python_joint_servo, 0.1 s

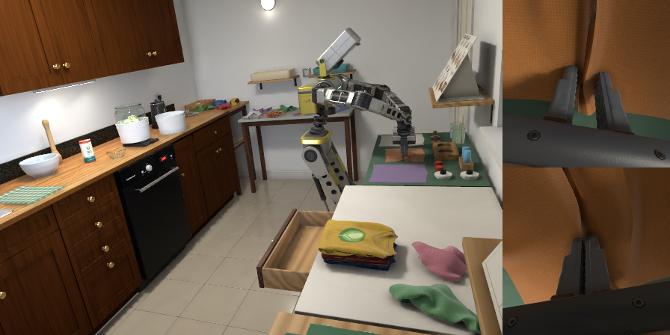R joints 87 38 -117 86 92 -60 -41, 474 -202 814, 0 5 -100, 100 -3 -1, 2. L joints 74 -1 -98 63 80 -73 -26, 467 -59 814, 0 -6 -100, -100 3 -1, 19. Torso joints 426. Base. Camera 567 -2294 1501, -41 86 -31, 91 39 -14
right.servo_j([1.521, 0.659, -2.037, 1.502, 1.606, -1.041, -0.711])
right.gripper.move(0.002)
left.servo_j([1.291, -0.011, -1.711, 1.091, 1.404, -1.267, -0.458])
left.gripper.move(0.019)
torso.move(0.426)
base.move(0.000, 0.000, 0.000)

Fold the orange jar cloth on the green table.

right.servo_j([1.513, 0.655, -2.038, 1.488, 1.604, -1.032, -0.720])
right.gripper.move(0.000)
left.servo_j([1.283, -0.029, -1.708, 1.041, 1.408, -1.266, -0.490])
left.gripper.move(0.013)
